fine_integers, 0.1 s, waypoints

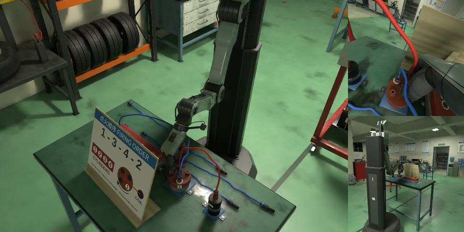R 705 19 919, 10 26 -96, 92 -40 -1, 9, tips 19 36 149, 21 77 150, 8 52 89, -13 48 79. Base. Camera 1470 389 1920, -68 -35 -64, -45 90 -1
70511,1907,91881,-24742,-16194,-3494,947,1931,3581,14894,2087,7658,15046,824,5218,8913,-1342,4818,7942,0,0,0

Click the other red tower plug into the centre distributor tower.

70502,1902,91847,-25226,-16465,-2511,406,1934,4051,14795,2087,7190,14941,745,5225,8861,-1344,4892,7892,6,-1,2
